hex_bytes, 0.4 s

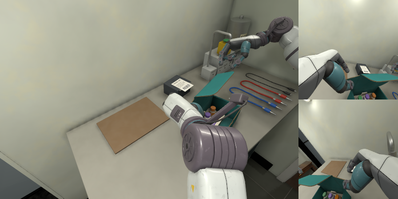R 331 391 654, -55 58 -60, -74 0 67, 17, tips 21 32 153, 23 84 155, 9 54 93. L 101 373 366, 42 67 62, 77 10 -63, 18, tips 21 -31 153, 23 -85 155, 9 -54 93. Base. Camera 1471, -5 67 74, 100 8 0

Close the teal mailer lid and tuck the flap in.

800800800800800800DBA80080080080080080080080080072473582470E8FF78ED9B800800800800800800800800800800800800
